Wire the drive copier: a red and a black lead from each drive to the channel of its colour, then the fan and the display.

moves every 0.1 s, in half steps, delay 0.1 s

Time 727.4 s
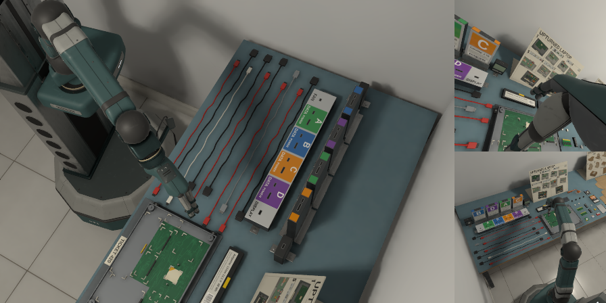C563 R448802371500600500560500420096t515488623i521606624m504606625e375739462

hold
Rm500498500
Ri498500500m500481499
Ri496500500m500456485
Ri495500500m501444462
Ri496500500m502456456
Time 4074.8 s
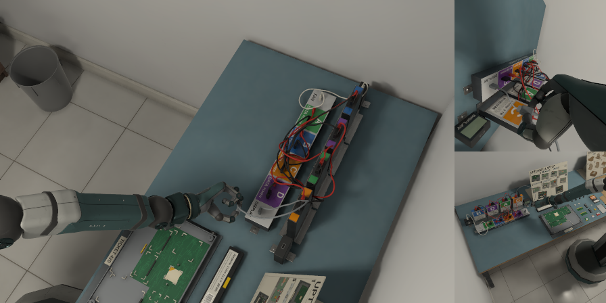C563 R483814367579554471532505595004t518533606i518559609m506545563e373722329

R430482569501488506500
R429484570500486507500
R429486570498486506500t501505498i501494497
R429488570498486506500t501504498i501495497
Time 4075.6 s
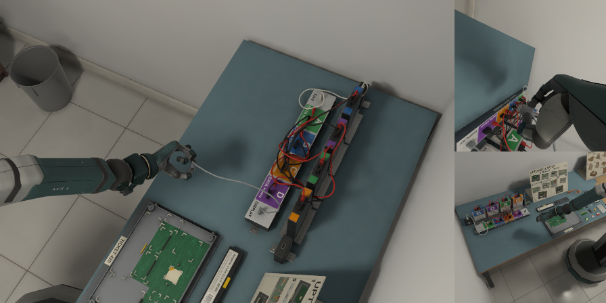C563 R453809397579560487511508599004t519533606i518559608m506545563e359710339

R427498573498484506500
R428498572498484506500
R428498572498484506500
R427500573497484505500
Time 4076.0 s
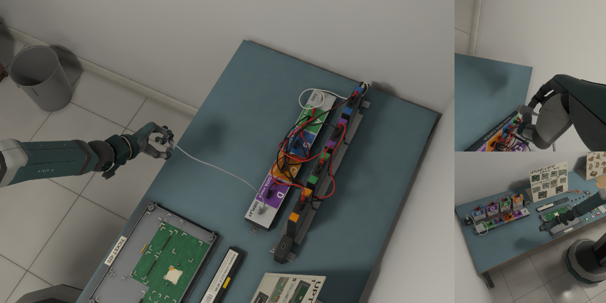C563 R437809412577563495499509600004t519533606i518559608m506545563e353708344

R425502572497482505500
R430504566496484502500
R456502542499490502500
hold
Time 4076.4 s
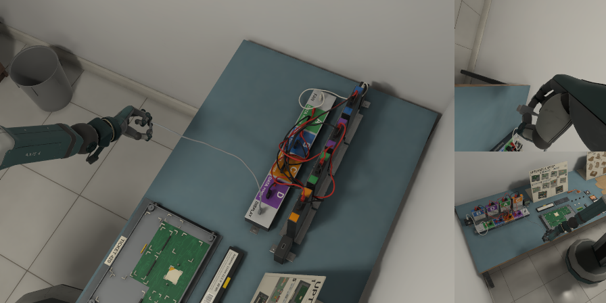C563 R424809425576565501489512599004t519533606i518559608m506545563e348708349

R496500502
hold
R499500502
hold
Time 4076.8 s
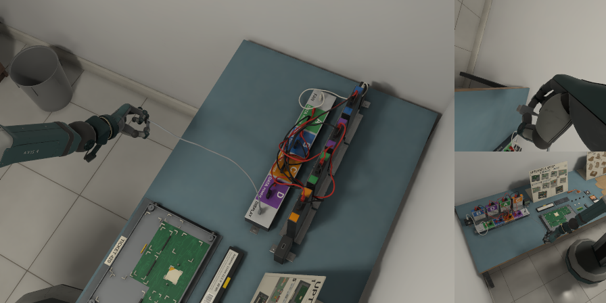C563 R424809426576565502488511599004t519533606i518559608m506545563e347708349

B500500497
B499500488
B499500475
R502500497 B498500460
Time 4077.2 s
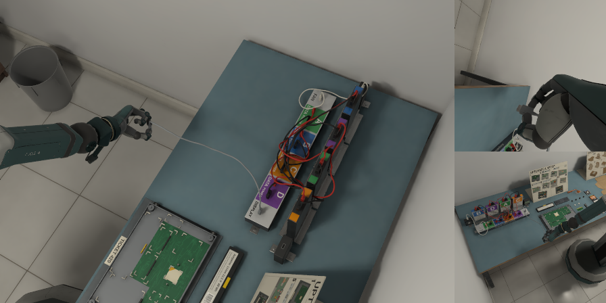C563 R428809421576565499492511599004t519533606i518559608m506545563e349708347

B498500448
R501500498 B497500438
R501498498 B497500431
B497500426
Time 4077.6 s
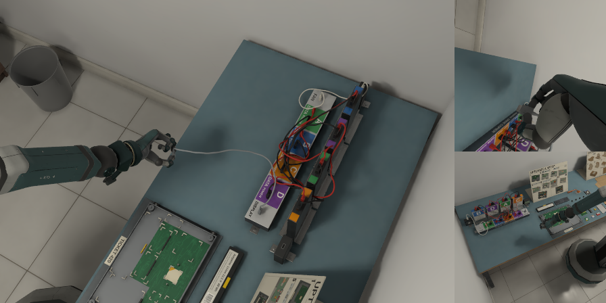C563 R448809394575565485509511599004t519533606i518559608m506545563e358708336

B497500425
B497500426
B497500430
B497500436
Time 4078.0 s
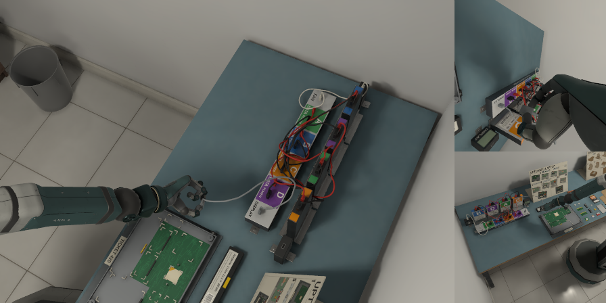C563 R466809357570565469531511594004t519533606i518559608m506545563e365708320

B497500446
B498500457
R500500500 B499500471
R500500502 B500500485
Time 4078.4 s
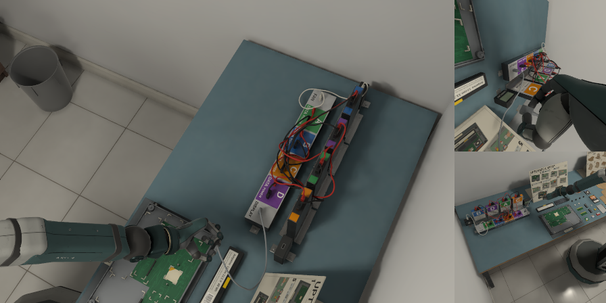C563 R473809333565565461543511590004t519533606i518559608m506545563e367708310

R498500504
hold
hold
hold
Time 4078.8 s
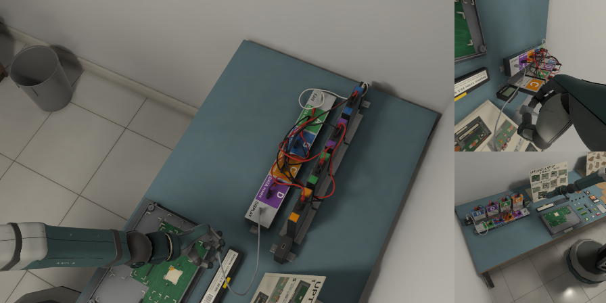C563 R473809332565565460544511589004t519533606i518559608m506545563e367708309

R500500500
hold
R517504517500498496500
R545512542500494490500
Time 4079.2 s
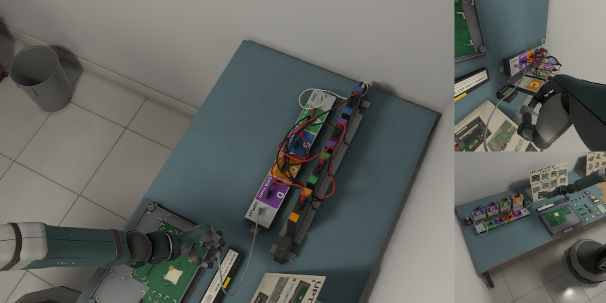C563 R474809334566564461543511590004t519533606i518559608m506545563e368709310

R562520560499490484500
R562524568499488482500t499504498
R560526568501490482500t499505498i501494497
R562530564501490484500t499506497i501493496m500500499
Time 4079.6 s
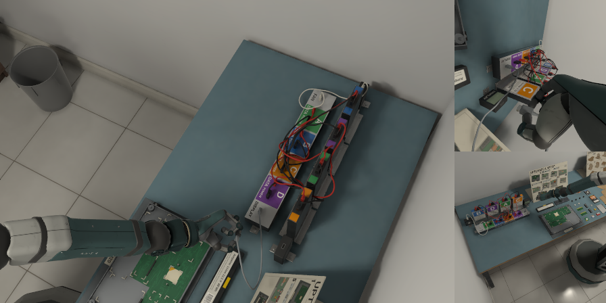C563 R488814347575556466538506592004t518533606i518559608m506545564e376722316

R566534548501494486500t500507497i501492496
R569536523500498490500t501508496
R562534500500502494500t501509496i502491495
R551528486500504496500
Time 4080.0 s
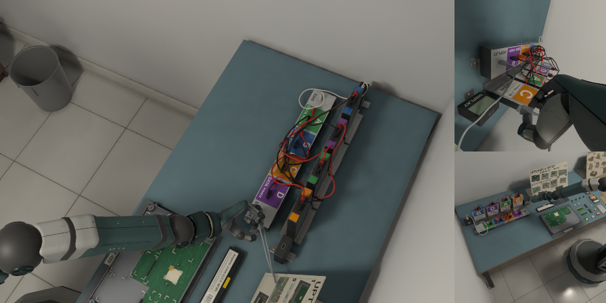C563 R502821352579551467536504593004t518533606i518559608m506545563e383740318

R539522481500504498500
R529518483
R518510489500502498500t500506497i501493496
Rt500504498i501495497
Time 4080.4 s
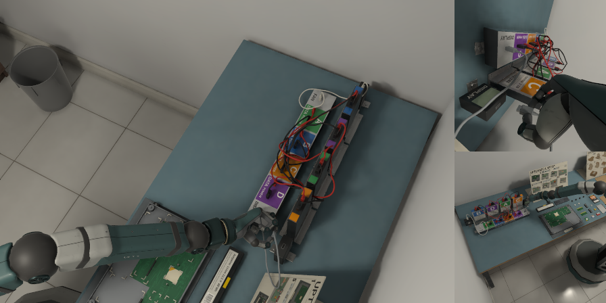C563 R509825349579550465539504592004t518533606i518559608m506545563e386749317

R500500498
Rm500500501
R500500500
hold
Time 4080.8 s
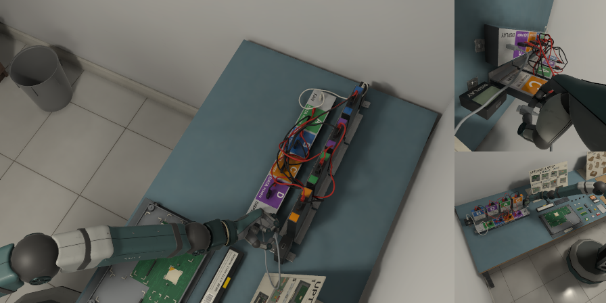C563 R509825348579550465539504592004t518533606i519559608m506545563e386749317

R504506498502502500500
R518524493510506496500
R530542487516510493500
R526548491514508495500
